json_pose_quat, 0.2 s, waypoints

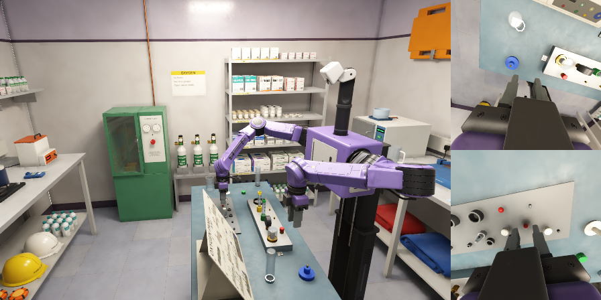R 563 -252 51, 0 0 -100, -11 -99 0, 29. L 401 260 214, 0 0 -100, 0 -100 0, 32. Base. Camera 850 1047 792, -22 -92 -32, -97 23 -1
{"right": {"position": [0.563, -0.252, 0.051], "rotation": [0.001, -0.998, 0.057, -0.001], "gripper": 0.029}, "left": {"position": [0.401, 0.260, 0.214], "rotation": [0.002, -1.000, -0.002, 0.001], "gripper": 0.032}, "base": [0.000, 0.000, 0.000]}

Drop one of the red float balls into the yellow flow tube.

{"right": {"position": [0.564, -0.252, 0.040]}, "left": {"position": [0.401, 0.260, 0.213]}, "base": [0.000, 0.000, 0.001]}
